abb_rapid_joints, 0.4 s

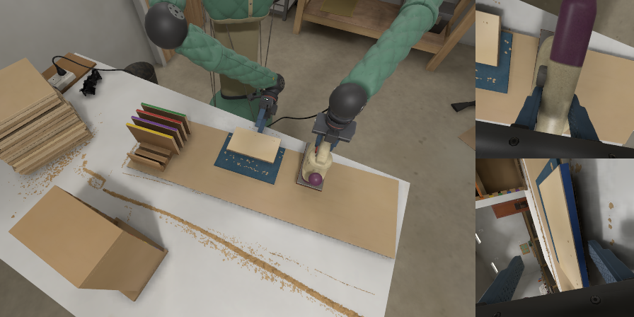R joints 93 3 -134 109 32 -108 57, 712 35 858, 86 -41 -31, -28 14 -95, 90. L joints 93 39 -101 86 -87 81 -159, 897 222 991, 0 0 -100, 42 91 0, 34. Torso joints 715. Base. Camera 1306 -76 1669, -49 1 -87, 8 100 -3
T_ROB_R: MoveAbsJ [93.2,2.6,-133.5,108.8,32.0,-107.6,57.4], vmax, fine, tool0;
T_ROB_R: g_MoveTo 89.9;
T_ROB_L: MoveAbsJ [93.4,38.5,-100.9,85.5,-87.3,81.2,-158.5], vmax, fine, tool0;
T_ROB_L: g_MoveTo 34.4;
Set_torso [714.7];
Set_base [0.0,0.0,0.0];

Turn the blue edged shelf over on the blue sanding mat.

T_ROB_R: MoveAbsJ [93.7,3.8,-134.0,107.6,30.7,-105.2,56.1], vmax, fine, tool0;
T_ROB_R: g_MoveTo 54.9;
T_ROB_L: MoveAbsJ [93.6,38.6,-100.8,85.6,-87.1,81.5,-158.7], vmax, fine, tool0;
T_ROB_L: g_MoveTo 24.4;
